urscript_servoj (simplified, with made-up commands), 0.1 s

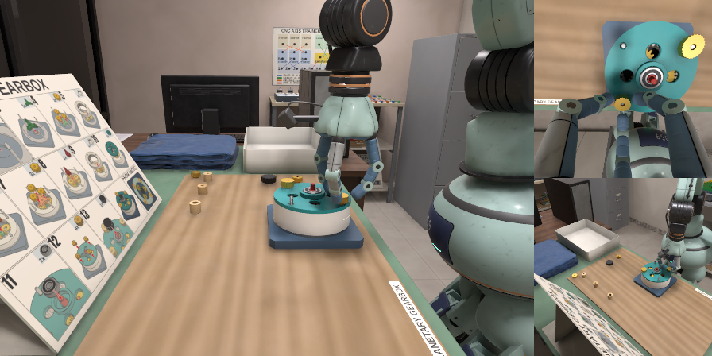R joints -34 8 133 -8 33 147, 267 186 96, 0 0 -100, -29 -96 0, 32, tips 0 -24 146, 21 12 146, -21 12 147. Torso joints 270. Base. Camera 286 726 288, 18 -93 -31, -98 -19 1
servoj([-0.5863, 0.1334, 2.3207, -0.1423, 0.5758, 2.5612])
rq_move(198)
set_thumb([0.000, -0.024, 0.146])
set_index([0.021, 0.012, 0.146])
set_middle([-0.021, 0.012, 0.147])
set_torso([0.270])
set_base([0.000, 0.000, 0.0000])

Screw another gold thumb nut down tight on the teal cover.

servoj([-0.5878, 0.1287, 2.3192, -0.1443, 0.5826, 2.0405])
set_middle([-0.021, 0.011, 0.147])
set_base([0.000, 0.000, -0.0001])
